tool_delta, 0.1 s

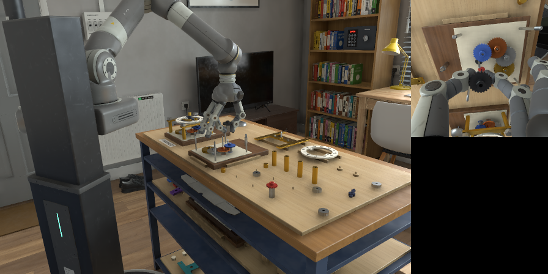R 69 339 1192, -2 100 -3, -92 -3 -38, 9, tips 0 -18 174, 30 95 176, 0 15 176, -30 95 177. Base. Camera 461, -1 30 95, 100 5 0

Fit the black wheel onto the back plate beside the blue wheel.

R500500502500501500491t500510496i500500500m500482493r500501499 B500500500
